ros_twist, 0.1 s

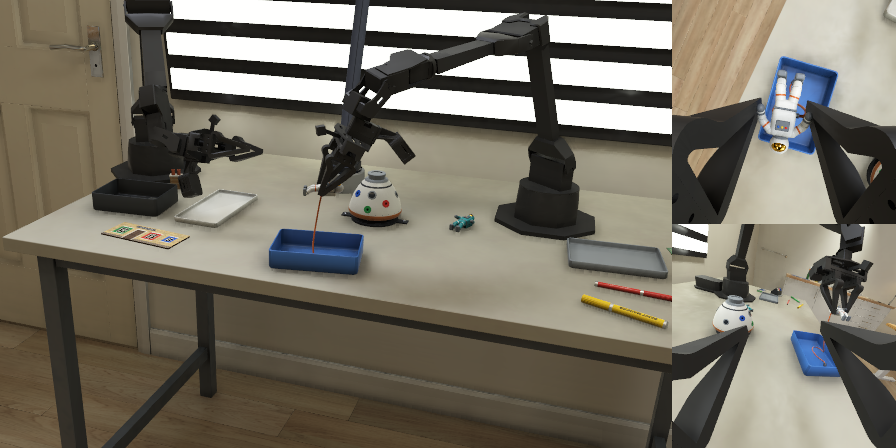R 300 -106 153, 1 100 -4, 95 1 32, 66. L 448 97 149, 21 -39 -90, -92 -39 -4, 40. Camera 1594 471 542, -89 -27 -36, -30 95 3

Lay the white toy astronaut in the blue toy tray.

right_twist: {linear: {x: 0.000, y: 0.000, z: 0.000}, angular: {x: 0.00, y: 0.00, z: 0.00}}
right_gripper: {position: 0.066}
left_twist: {linear: {x: -0.031, y: -0.015, z: -0.166}, angular: {x: -0.01, y: 0.00, z: -0.05}}
left_gripper: {position: 0.039}
